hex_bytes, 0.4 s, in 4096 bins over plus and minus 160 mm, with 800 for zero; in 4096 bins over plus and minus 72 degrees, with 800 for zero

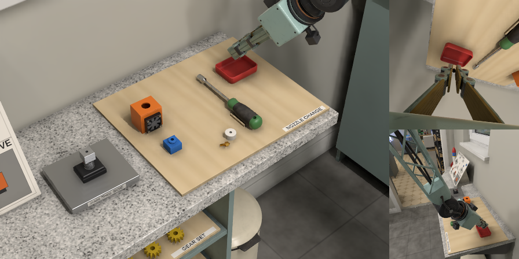R 103 969 1274, -52 76 38, -60 0 -80, 8. Base. Camera 1053, 0 70 72, 100 1 0

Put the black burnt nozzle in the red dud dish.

85B7FF87D805800806FFF800800800
